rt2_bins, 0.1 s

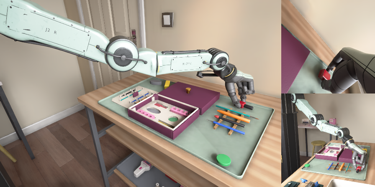R 889 -265 26, 12 -33 -94, 99 10 9, 12, tips 19 33 148, 21 75 150, 8 53 80, -13 49 72. Camera 206 -623 422, 42 79 -45, 86 -50 -7

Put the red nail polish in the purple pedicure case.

0 128 128 134 128 128 128 255 128 128 128 128 128 128 128 128 128 128 128 128
